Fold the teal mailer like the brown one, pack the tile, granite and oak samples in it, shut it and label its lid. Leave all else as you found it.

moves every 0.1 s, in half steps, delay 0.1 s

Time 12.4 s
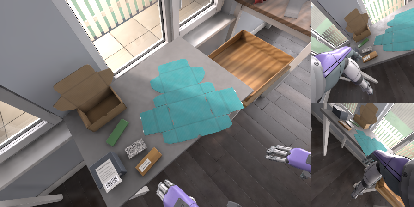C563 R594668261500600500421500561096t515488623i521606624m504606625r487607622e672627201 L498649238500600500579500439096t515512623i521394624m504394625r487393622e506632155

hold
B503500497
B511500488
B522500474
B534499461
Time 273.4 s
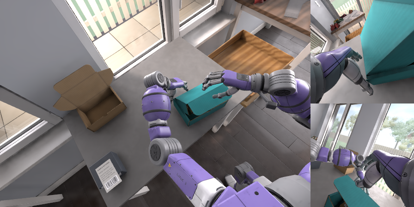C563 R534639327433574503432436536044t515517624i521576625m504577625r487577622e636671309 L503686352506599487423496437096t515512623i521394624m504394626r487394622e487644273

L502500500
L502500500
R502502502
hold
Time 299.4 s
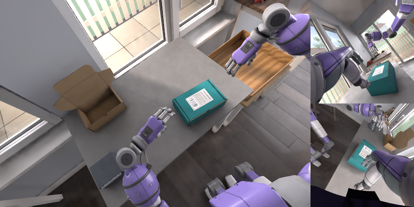C563 R574652362515598508413517453068t515506625i521588625m504588625r487588621e642632338 L491656306549567556456574450067t515494624i521412625m504412626r488412622e489669212

hold
L500500498
hold
hold
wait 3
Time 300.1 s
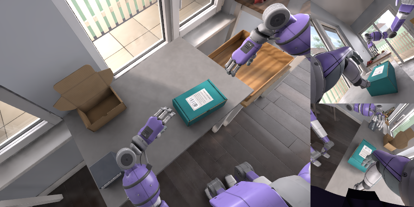C563 R574652362515598508413518453068t515506625i521588625m504588625r487588621e642632338 L491656305549567556456574450067t515494624i521412625m504412626r488412622e489669211

hold
hold
hold
hold
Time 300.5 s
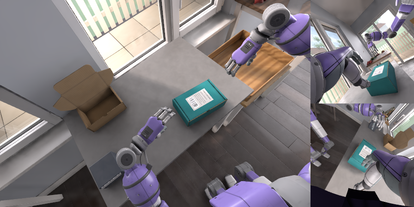C563 R574652362515598508413518453068t515506625i521588625m504588625r487588621e642632338 L491656305549567556456574450067t515494624i521412625m504412626r488412622e489669211

done
